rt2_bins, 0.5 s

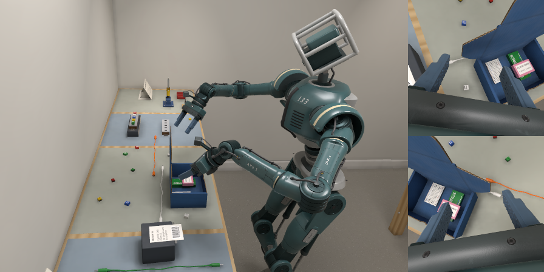R 563 -182 236, 57 34 -75, 52 -85 0, 76. L 565 164 226, 61 -41 -67, -56 -83 0, 76. Base. Camera 676 1174 906, -14 -88 -46, -99 13 6

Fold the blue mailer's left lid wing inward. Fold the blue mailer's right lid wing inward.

0 137 133 117 128 128 131 78 138 122 119 127 128 125 79 128 128 128
